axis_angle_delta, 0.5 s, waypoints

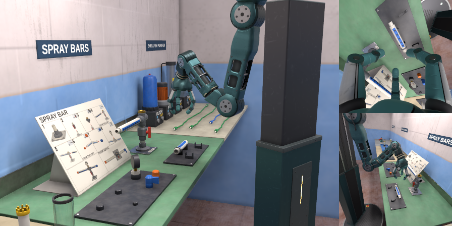R 404 59 206, 6 4 -100, -89 46 -4, 58, tips 0 -38 152, 32 19 153, -32 19 152. Base. Camera -782 1040 504, 77 -60 -20, -62 -79 -1

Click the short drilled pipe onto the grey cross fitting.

position: 0.1 0.0 -10.0; rotation: 0.28 -0.90 -0.33 0.1; gripper: 5.8; thumb: 0.0 0.0 0.0; index: 0.0 0.0 0.0; middle: 0.0 0.0 0.0
base: 0.0 0.0 0.0
